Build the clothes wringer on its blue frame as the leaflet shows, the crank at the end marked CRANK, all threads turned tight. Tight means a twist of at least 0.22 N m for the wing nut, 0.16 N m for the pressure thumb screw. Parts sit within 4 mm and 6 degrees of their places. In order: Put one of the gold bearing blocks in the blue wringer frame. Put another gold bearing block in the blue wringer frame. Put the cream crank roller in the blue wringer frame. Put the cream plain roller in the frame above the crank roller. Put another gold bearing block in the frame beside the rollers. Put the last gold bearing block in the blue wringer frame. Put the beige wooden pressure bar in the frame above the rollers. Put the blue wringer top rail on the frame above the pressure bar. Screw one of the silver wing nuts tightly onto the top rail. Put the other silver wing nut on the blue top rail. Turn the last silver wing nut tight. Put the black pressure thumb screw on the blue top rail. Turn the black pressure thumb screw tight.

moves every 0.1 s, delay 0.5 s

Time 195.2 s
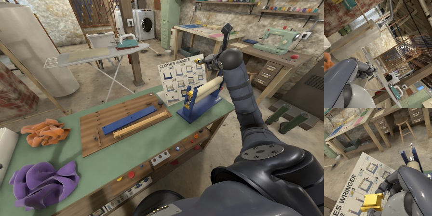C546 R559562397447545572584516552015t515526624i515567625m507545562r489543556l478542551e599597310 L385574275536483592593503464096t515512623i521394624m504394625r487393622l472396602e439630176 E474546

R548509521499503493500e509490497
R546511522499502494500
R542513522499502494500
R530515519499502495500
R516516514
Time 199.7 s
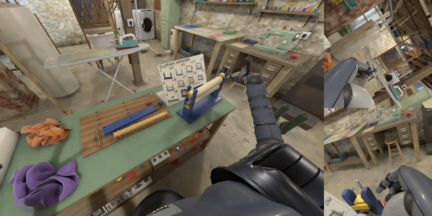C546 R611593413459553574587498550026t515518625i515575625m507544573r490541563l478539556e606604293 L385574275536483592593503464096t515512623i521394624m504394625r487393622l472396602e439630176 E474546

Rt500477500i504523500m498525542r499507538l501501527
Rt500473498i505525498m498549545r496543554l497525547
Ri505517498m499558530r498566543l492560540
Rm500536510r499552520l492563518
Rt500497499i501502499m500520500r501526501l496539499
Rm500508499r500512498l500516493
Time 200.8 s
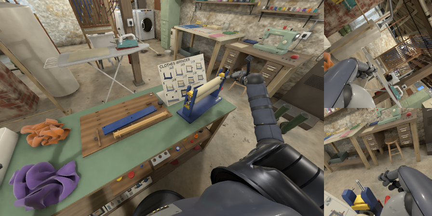C546 R611593413459553574587498550096t515489623i521603625m504602625r488599623l472599605e606604293 L385574275536483592593503464096t515512623i521394624m504394625r487393622l472396602e439630176 E474546

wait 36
R496497486504499499500t500508501i500499500m500496500r500497500l500498501e501508485
R492494471508497497500t500516501i500491500m500487500r500488500l500492504e499518470
R485490461510496493500t500516501i500491500r500488500l500492504e496523463
R476486460510496491500t500513500m500487500r500488500e494521465
R465484470507496491500t500513500i500493499m500488500r500488500l501494503e494514477
R456482482503494491500t500513500i500490499m500488500r500488500l501488503
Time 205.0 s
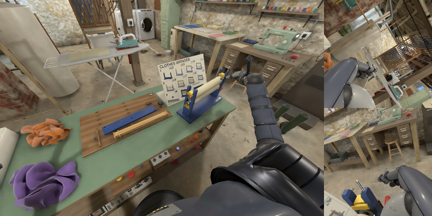C546 R611592413459553574587497550096t515488623i521602625m504606625r488607622l472604602e606605290 L385574275536483592593503464096t515512623i521394624m504394625r487393622l472396602e439629176 E474546

R451481492501493492500t500508500i500490499m500488500r500488500l500482502
R449481497500493494500t500505500i500489500m500490500r500489500l500486501
R449481500499493495500i500494500m500495500r500495500l500496500e502489522
R450481501498493495500t500502500i500495500m500497500r500496500l500499500e504485526
R450483501498492495500t500504500e503483528
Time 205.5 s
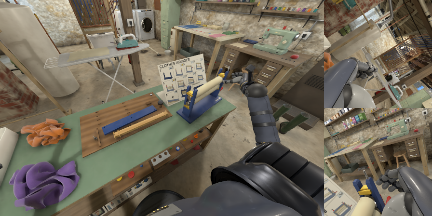C546 R598586395460547579581478554063t515510624i521589626m504587625r488589622l472594607e604614277 L385574275536483592593503464096t515512623i521394624m504394625r487393622l472396602e439630177 E474546

R449486501497491496500t501516497i500492499m500495499e501483528
R449490499497490496500t501505499i500497500m500499500e500482527
R448494496497489495500t500497500i500501500
R449499492496487494500m500502501
R450503489496485494500
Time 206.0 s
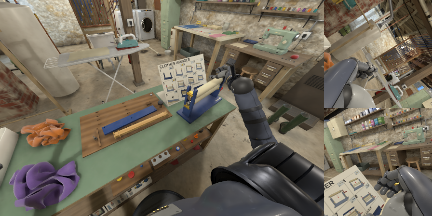C546 R571576394456553573571470564044t515518624i521577625m504576625r488577622l473579609e604608289 L385574275536483592593503464096t515512623i521394624m504394625r487393622l472396602e439630176 E474546

R451508487495484494500
R452511485495484494500e494491515
R455515483495483493500
R457518482495483493500
R459519481495483494500
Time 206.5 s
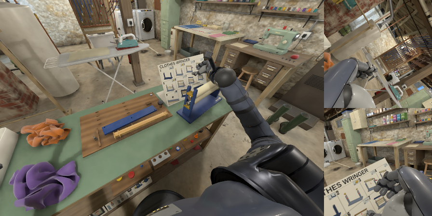C546 R543573391448562560553469579040t515520624i521575625m504575625r488576622l472578609e603601302 L385574275536483592593503464096t515512623i521394624m504394625r487393622l472396602e439630176 E474546

R461521480494483494500
R463523480494483494500
R464524480494483494500
R465524479495484494500
R465525479495484494500
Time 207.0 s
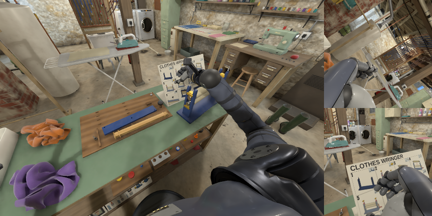C546 R518581382443573537523472593041t515519624i521576625m504575625r488576622l472578609e598599309 L385575275536483592593503464096t515512623i521394624m504394625r487393622l472396602e439630176 E474546

R465527479494483494500
R465528479494483495500
R465530479494484494500
R465531479495484494500
R467533481495485495500
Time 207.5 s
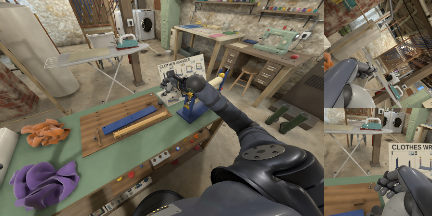C546 R498595369444582511490481598041t515519624i521576625m504575625r488576622l472578609e590602313 L385575275536483592593503464096t515512623i521394624m504394625r487393622l472396602e439630176 E474546

R471535483495487495500
R480531488497491497500
R489524493499495499500
R496513497500498499500
R500504499
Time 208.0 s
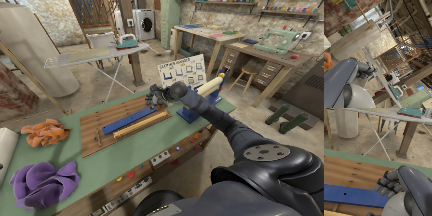C546 R479611357455588486459494591041t515519624i521576625m504575625r488576622l472578609e578607316 L385575275536483592593503464096t515512623i521394624m504394625r487393622l472396602e439630176 E474546

R501500500500500500500
hold
R500501500
R498509499
R496517499499501501500
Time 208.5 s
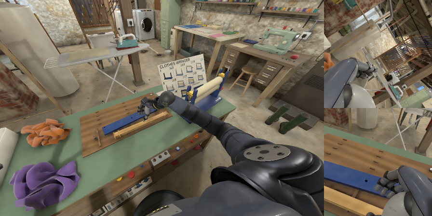C546 R472624352461589477448500586041t515519624i521576625m504575625r488576622l472578609e574610315 L385575275536483592593503464096t515512623i521394624m504394625r487393622l472396602e439630176 E474546

R497519499
R498518500500501500500
R499517500
R500516500t500504501i500497501m500496500r500496500l500496500
R501516500t500512501i500489501m500488500r500488500l500488500
R500514500t500512500i500489500m500488500r500488500l500488500
